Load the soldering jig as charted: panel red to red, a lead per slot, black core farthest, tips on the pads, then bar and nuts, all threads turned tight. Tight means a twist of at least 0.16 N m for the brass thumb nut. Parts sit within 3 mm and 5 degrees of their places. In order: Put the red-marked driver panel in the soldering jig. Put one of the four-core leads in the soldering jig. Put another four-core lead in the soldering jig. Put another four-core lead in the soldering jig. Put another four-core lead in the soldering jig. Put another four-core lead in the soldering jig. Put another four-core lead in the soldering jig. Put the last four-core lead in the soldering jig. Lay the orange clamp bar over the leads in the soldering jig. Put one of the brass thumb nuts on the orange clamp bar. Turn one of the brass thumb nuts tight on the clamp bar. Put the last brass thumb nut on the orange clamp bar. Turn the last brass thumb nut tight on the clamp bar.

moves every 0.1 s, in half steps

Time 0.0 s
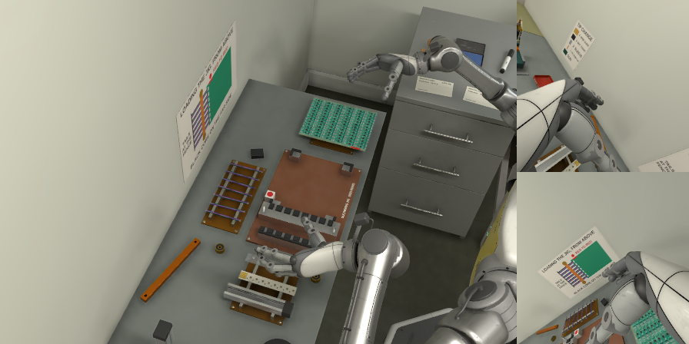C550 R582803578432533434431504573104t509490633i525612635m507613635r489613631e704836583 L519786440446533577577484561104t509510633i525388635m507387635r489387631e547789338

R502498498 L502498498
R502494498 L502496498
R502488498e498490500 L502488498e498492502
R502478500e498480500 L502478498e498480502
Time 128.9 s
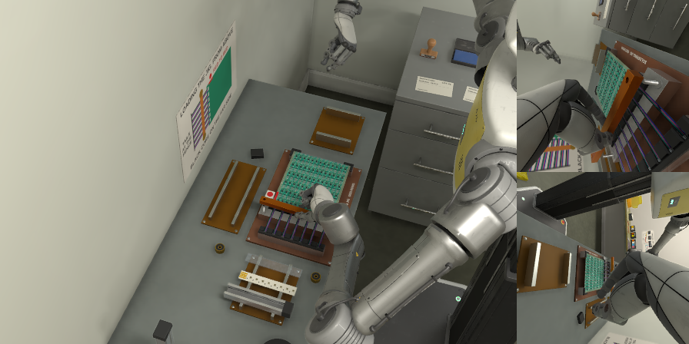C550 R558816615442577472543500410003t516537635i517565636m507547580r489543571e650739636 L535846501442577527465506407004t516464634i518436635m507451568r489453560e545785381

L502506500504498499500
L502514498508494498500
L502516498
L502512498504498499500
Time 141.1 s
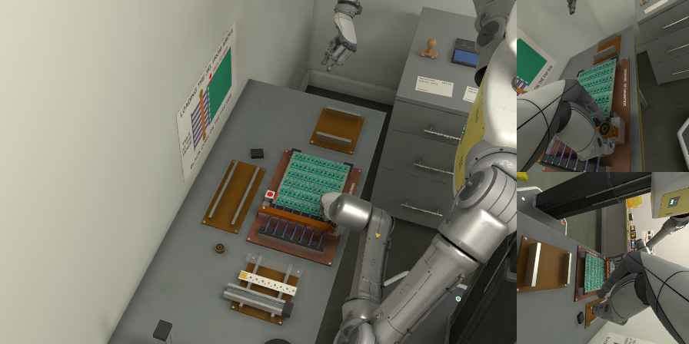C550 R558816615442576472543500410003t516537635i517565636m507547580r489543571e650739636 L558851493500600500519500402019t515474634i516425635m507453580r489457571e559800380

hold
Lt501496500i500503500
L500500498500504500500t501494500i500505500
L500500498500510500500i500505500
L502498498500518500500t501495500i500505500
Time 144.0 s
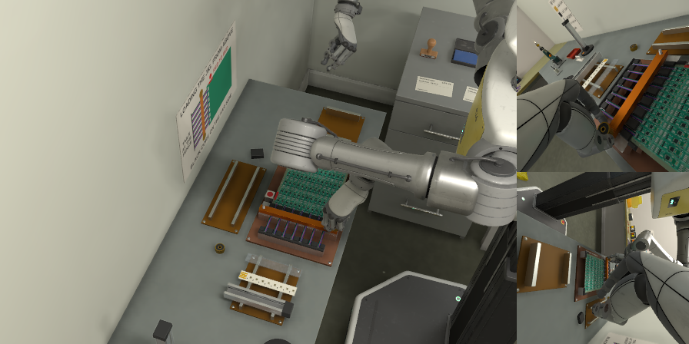C550 R558816615442576472543500410003t516537635i517565636m507547580r489543571e650739636 L557852493500600500571499571010t516468634i517432635m507452568r489454560e527745468

L505498495500546500500
hold
hold
hold
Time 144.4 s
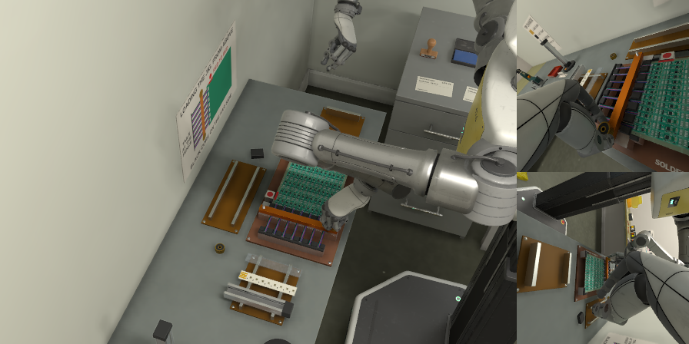C550 R558816615442576472543500410003t516537635i517565636m507547580r489543571e650739636 L557852493500600500587500549010t516468634i517432635m507452568r489454560e527744470

Lt501493498i501506498
Lt500499500i500501500
Lt500501500i500499500
hold
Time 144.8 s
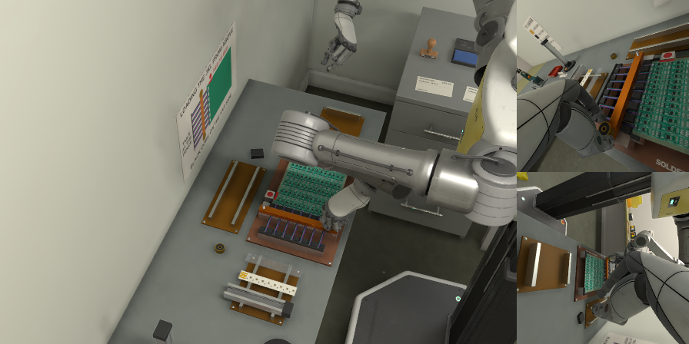C550 R558816615442576472543500410003t516537635i517565636m507547580r489543571e650739636 L557851493500600500587500549013t515470634i517430636m507452568r489454560e527744470

Lt500500499i500499500
Lt500501500
Lt499504500i500495500m500500501r500500501
Lt499505500m500501506r500502505
Lt499503500i499496500r500501506
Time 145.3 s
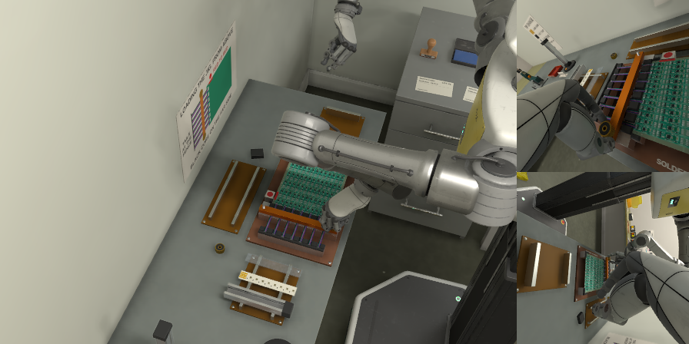C550 R558816615442577472543500410003t516537635i517565636m507547580r489543571e650739635 L558851493500600500587500549018t515473634i517426636m507452570r489454562e527744470

Lm500500507r500501506
L503498507500492500500m500500506r500501506
L507500527500478500500m500500502
L511500537500468500500m500500502r500501503
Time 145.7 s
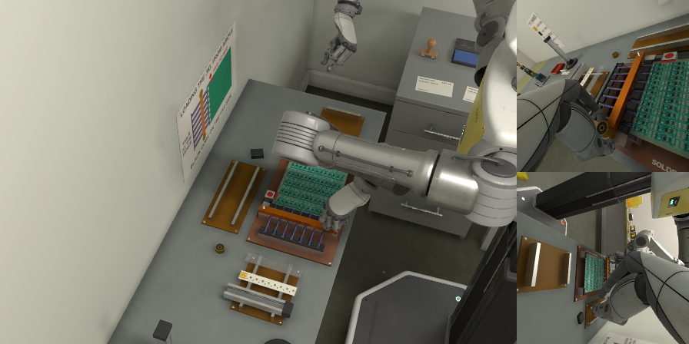C550 R558816615442577472543500410003t516537635i517565636m507547580r489543571e650739636 L558852495500600500584500555020t514474634i516424636m507453577r489456570e528744471

L513498536500466500500m500500502
L518498527500464500500i500503499
L522498518500464500500i500505499m500500502
L525498505500464500500i500505499
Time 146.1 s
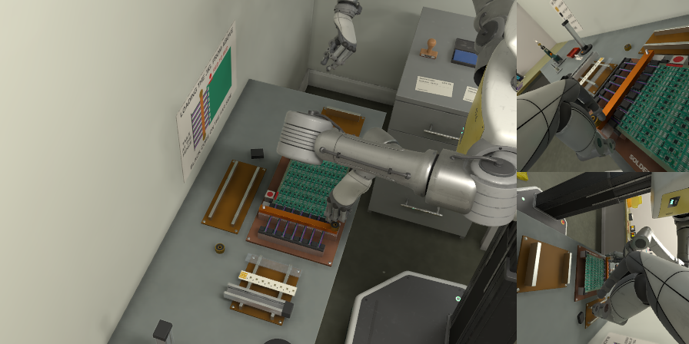C550 R558816615442577472543500410003t516537635i517565636m507547580r489543571e650739636 L561852502500600500567500574020t514474634i517423635m507453579r489457571e530748475

L527500493500464500500
L521500484500462500500i499500500
L512500477500462500500
L499500472500464500500i498496501
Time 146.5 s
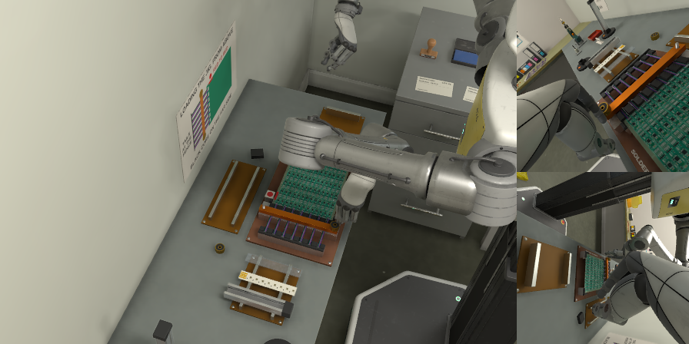C550 R558816615442576472543500410003t516537635i517565636m507547580r489543571e650739636 L565851500500600500545500589017t514474634i517429634m507453580r489457571e530751473

L488500472500464500500i498495501
L477500474500464500500i499494501
L468500480500464500500i499495501
L464498491500464500500
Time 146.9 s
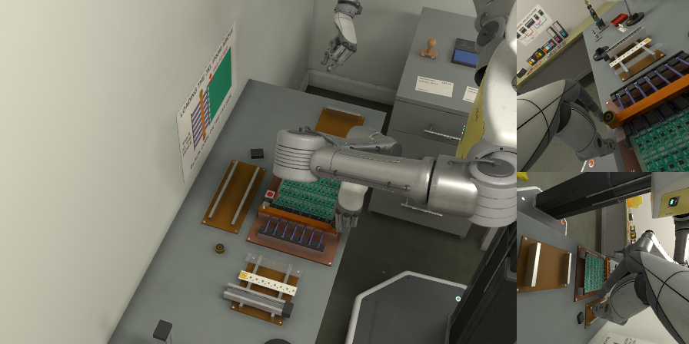C550 R558816615442576472543500410003t516537635i517565636m507547580r489543571e650739636 L561852495500600500521500598020t514474634i515423636m507453580r489457571e526752465

L462498501500464500500
L465498511502466500500i501501500
L471498518502466500500i501503499
L482498524500464500500i501504499
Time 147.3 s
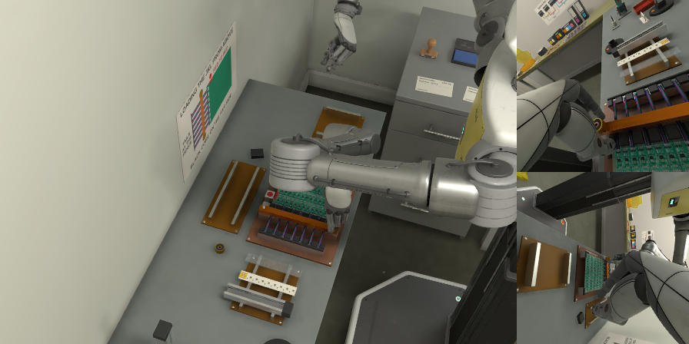C550 R558816615442577472543500410003t516537635i517565636m507547580r489543571e650739636 L554852497500600500498500600022t514474634i516420636m507453580r489457571e524752460

L493498526500464500500i501506499
L503498524500464500500i500506499
L514498520500464500500
L523500512500464500500i499502499
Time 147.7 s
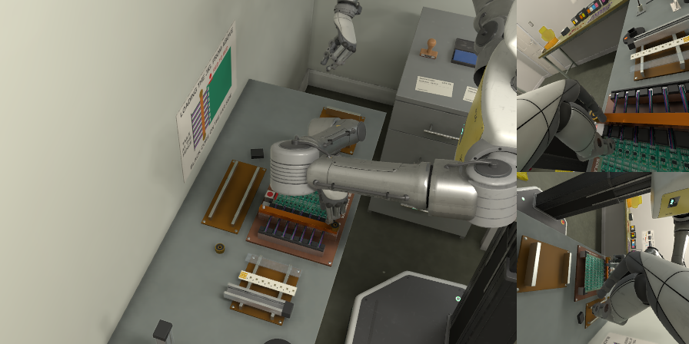C550 R558816615442577472543500410003t516537635i517565636m507547580r489543571e650739636 L553851502500600499469501595018t514474634i517428635m507453580r489457571e525754460

L526500499502464500500i499499500
L522500486502464500500
L518500476500464500500i499496501
L510500467500464500500i499495501
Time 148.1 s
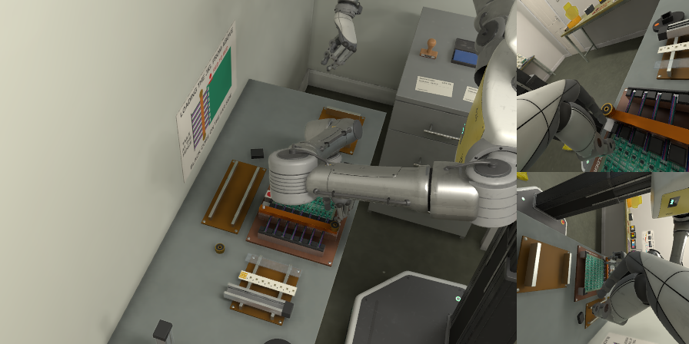C550 R558816615442576472543500410003t516537635i517565636m507547580r489543571e650739636 L557851501500600500446500584017t514474634i517430634m507453580r489457571e524757455

L501500463500464500500i499493501e486498450
L490498461500464500500i499494501
L481498463500464500500
L472500471502466500500
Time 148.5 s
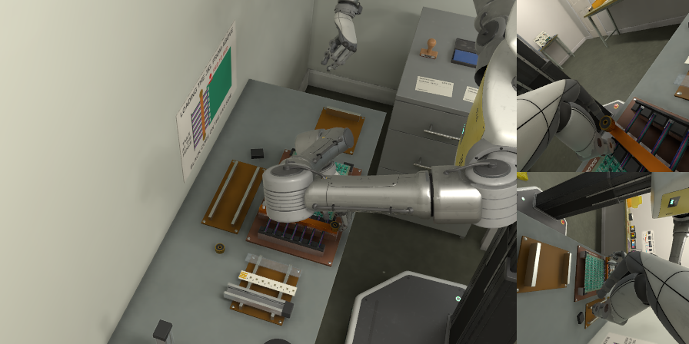C550 R558816615442576472543500410003t516537635i517565636m507547580r489543571e650739636 L556851495500600500425500567021t514474634i515421636m507453580r489457571e521756443

L468500480500466500500i501502500
L467498490500464500500i501504500
L469498500500464500500i501505500
L476500511500464500500i501507499e499500482
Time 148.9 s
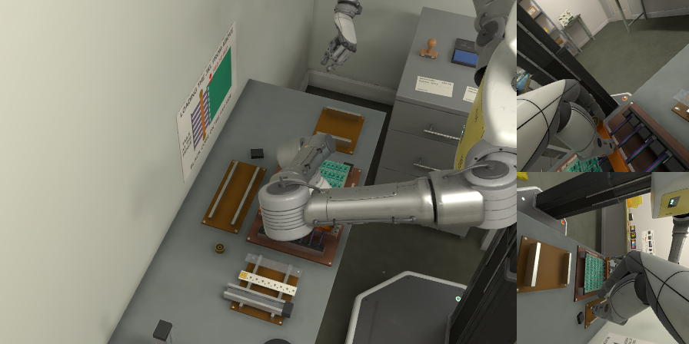C550 R558816615442576472543500410003t516537635i517565636m507547580r489543571e650739636 L549852492500600500411500545022t514474634i516420636m507453580r489457571e520756434

L485498517500464500500i500507499e500500490
L496498523502464502500i499505499e500504492
L508498521502464502500
L519500513500464500500i499499500
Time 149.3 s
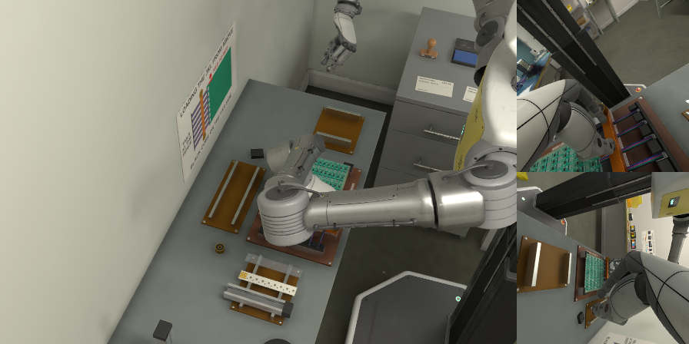C550 R558816615442577472543500410003t516537635i517565636m507547580r489543571e650739636 L548852497500600500402500521018t514474634i517429635m507453580r489457571e519757431

L525498503500464500500i499497500
L529500492502464500500
L529500482502464500500i499495501
L527500472500466500500i499494501e501496451
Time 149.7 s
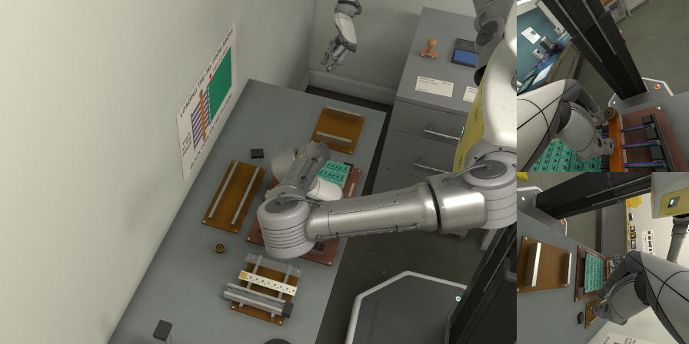C550 R558816615442576472543500410003t516537635i517565636m507547580r489543571e650739636 L552851497500600500400500498018t514474634i516428635m507453580r489457571e520758424

L521500463500466500500e502492447
L512500459500464500500i500499500e504490436
L502500457502464500500i501502500
L492500461502464500500
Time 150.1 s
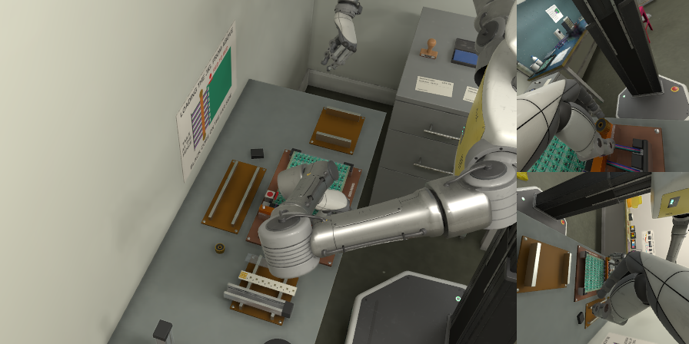C550 R558816615442576472543500410003t516537635i517565636m507547580r489543571e650739636 L555852491500600499404500472022t514474634i515420636m507453580r489457571e520756411

L482498469500464500500i501505499
L477500478500464500500i501506499
L473500489500466502500i500507499
L476498503500464502500i499505499
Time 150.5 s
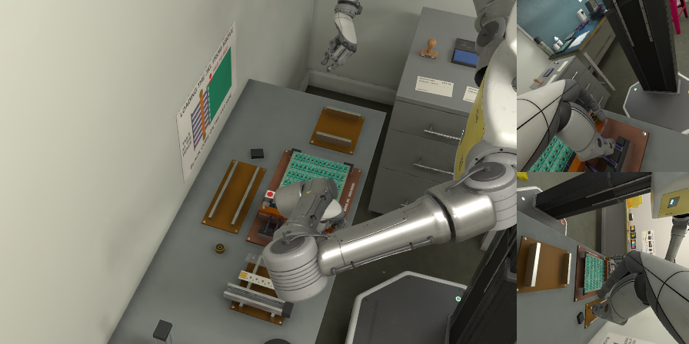C550 R558816615442576472543500410003t516537635i517565636m507547580r489543571e650739636 L551852485501600499416500446019t514474634i517425635m507453580r489457571e523755400

L482498514500464500500e505502485
L493500518502464500500e504502489
L504500520500464502500i499498501e508514488
L516500517500464502500i499497501
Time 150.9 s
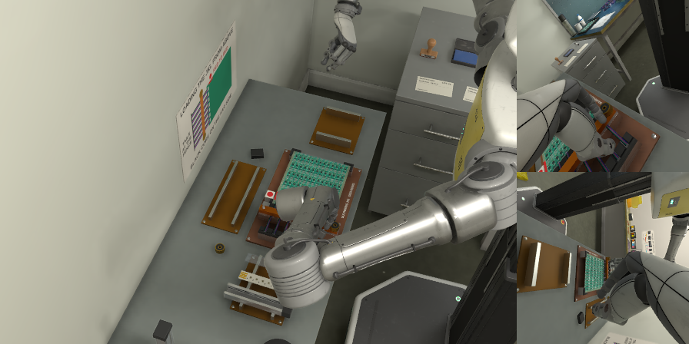C550 R558816615442576472543500410003t516537635i517565636m507547580r489543571e650739636 L549852489501600499433500426017t514474634i516429634m507453580r489457571e524756397

L527500515500464502500i499496501
L537500511502464502500i500496501
L545502512502464502500i500496501
L540502506502472500500
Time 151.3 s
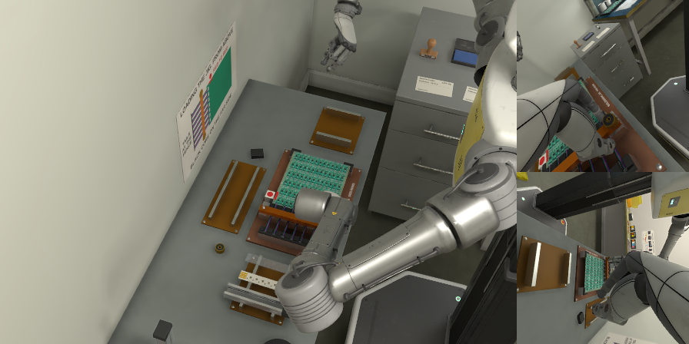C550 R558816615442577472543500410003t516537635i517565636m507547580r489543571e650739636 L555852492501600499455500411020t514474634i516424636m507453580r489457571e531769390

L523500502
L508500498500496502500i500501500
hold
Li500501499
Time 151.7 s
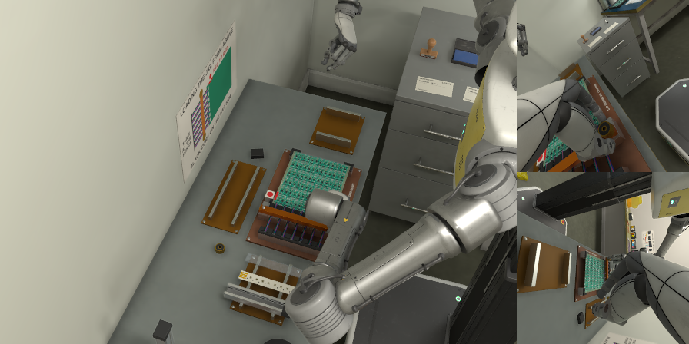C550 R558816615442577472543500410003t516537635i517565636m507547580r489543571e650739636 L558852493500600500461500408020t514474634i516424636m507453580r489457571e534774388

hold
L506498489500496500500
L511496473500486500500
L513496463500478500500
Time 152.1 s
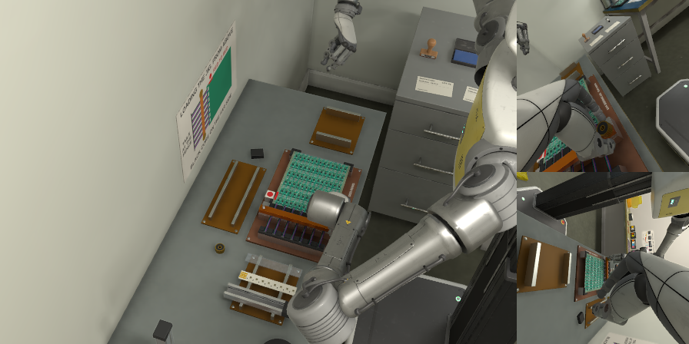C550 R558816615442576472543500410003t516537635i517565636m507547580r489543571e650739636 L558851491500600499464500407020t514474634i516424635m507453580r489457571e537775385

L513500461502474500500
L508500466500474500500
L498500470500474500500i500506500
L487500476500474502500i500506500
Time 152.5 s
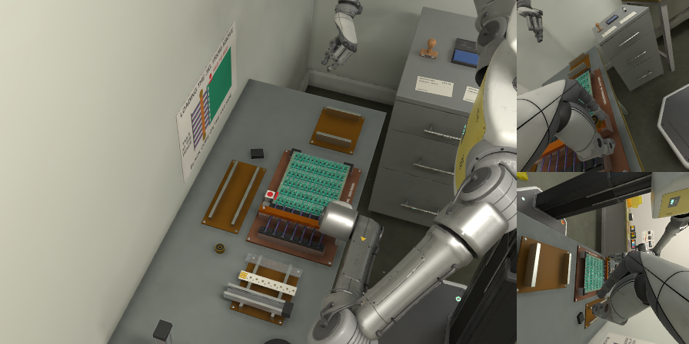C550 R558816615442576472543500410003t516537635i517565636m507547580r489543571e650739636 L560851484501600500482500402021t514474634i517422636m507453580r489457571e546781375

L480502481500474502500
L476502490500474502500
L478500502500474500500
L484498511500476500500i499498500
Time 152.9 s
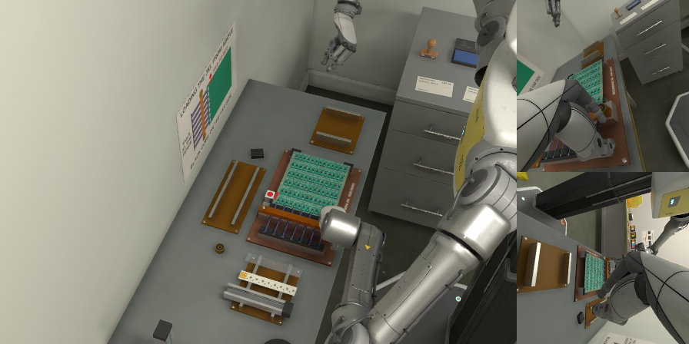C550 R558816615442577472543500410003t516537635i517565636m507547580r489543571e650739636 L556852482501600500501500400018t514474634i517428635m507453580r489457571e552785371

L489498518500476502500
L499500525500474502500i499497500
L507500527500474500500i500496500
L516500531500476500500i500495500
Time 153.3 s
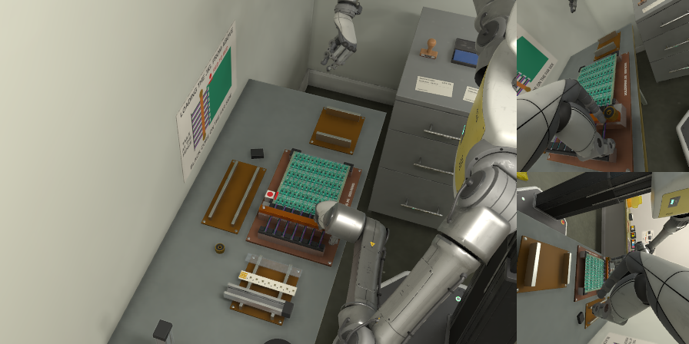C550 R558816615442577472543500410003t516537635i517565636m507547580r489543571e650739636 L554852486501600500517500401018t514474634i516427635m507453580r489457571e557794374

L523500536500476502500e524556540
L522500530500480502500
hold
Li500501500
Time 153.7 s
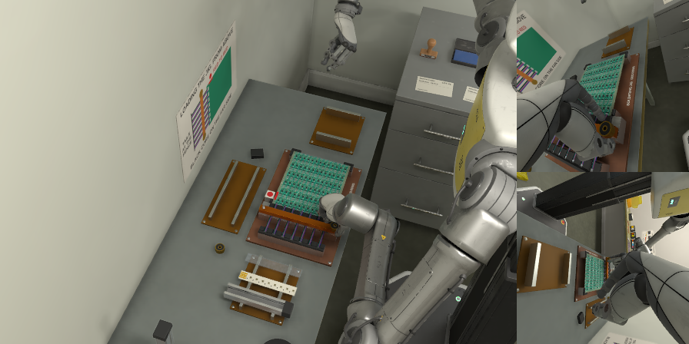C550 R558816615442576472543500410003t516537635i517565636m507547580r489543571e650739636 L558852493500600500532500405020t514474634i516423635m507453580r489457571e561802380

hold
hold
Li500501500
hold
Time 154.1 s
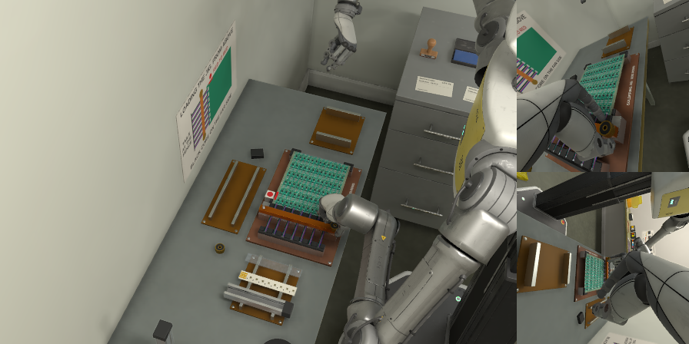C550 R558816615442577472543500410003t516537635i517565636m507547580r489543571e650739636 L558852493500600500532500405020t514474634i516424635m507453580r489457571e561802380

L502500502
hold
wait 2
Lt501496500i500503500
Lt501495500i500504500
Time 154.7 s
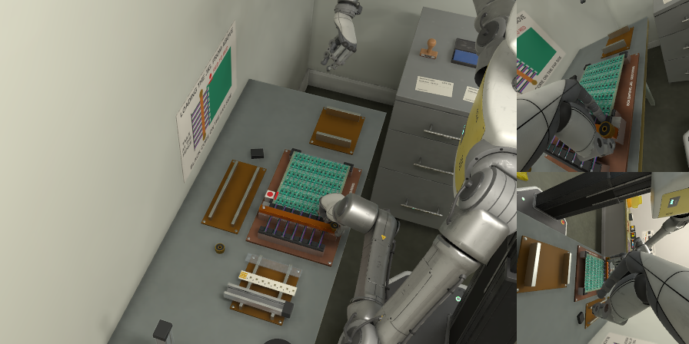C550 R558816615442577472543500410003t516537635i517565636m507547580r489543571e650739636 L558852493500600500532500405018t515473634i516425635m507453580r489457571e561803381

L502500498500502500500t501495500i500504500
Lt501496500i500504500
Lt500501500i500504500
L502498498500502500500i500504500
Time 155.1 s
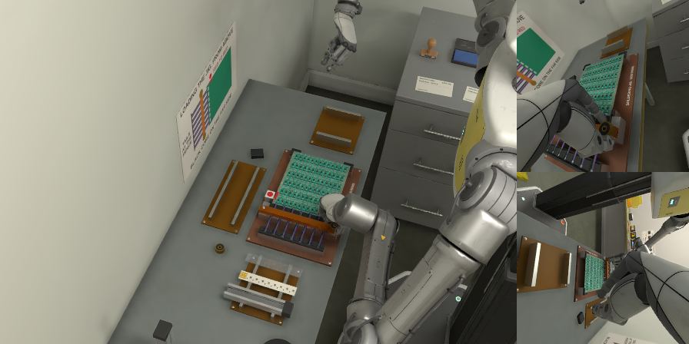C550 R558816615442577472543500410003t516537635i517565636m507547580r489543571e650739636 L558852493500600500531500405012t515469634i516429635m507453580r489457571e561802381

L502498498500504500500t500499500i500501500
L502498498500510500500t501483496i502514496m500500498r500500499
L502500498500520500500t503468488i505529488m500500496r500500497
L502500498500532500500t505459481i508538480
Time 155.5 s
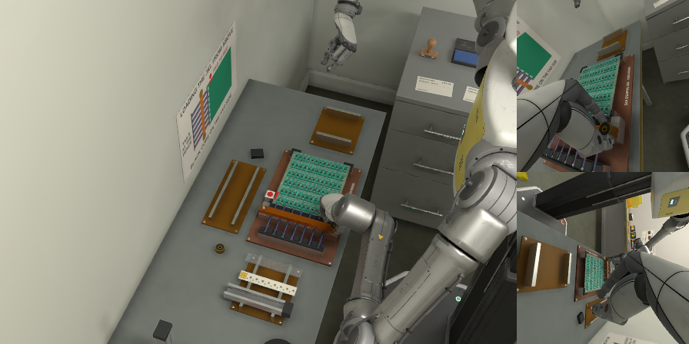C550 R558816615442576472543500410003t516537635i517565636m507547580r489543571e650739636 L558852493500600500523500403009t516468634i518432635m507453578r489457570e558800381

L502498498500550500500t505461482m500500497r500500497
L500498498500566498500t504465485i503533484m500500497r500500497
L498498498500586498500t505461482i506536482m500500497r500500497
L496498499502600498500t505461482i507535482m500500497r500500497
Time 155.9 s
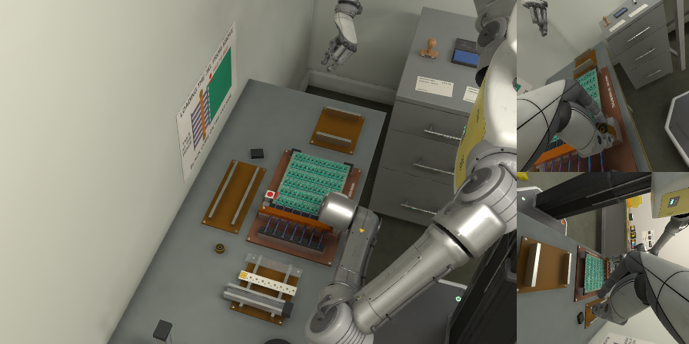C550 R558816615442576473543500410003t516537635i517565636m507547580r489543571e650739636 L559852493500600499486499401007t516467634i517434634m507453575r489457566e541783384

L494498499502604498500t505461481m500500497r500499497
L492498500500600500500t505460481m500500497r500499497e397348642
L492498502498598500500t505460481m500500497e434394641
L494496503500602500500t505461481m500500497r500499498
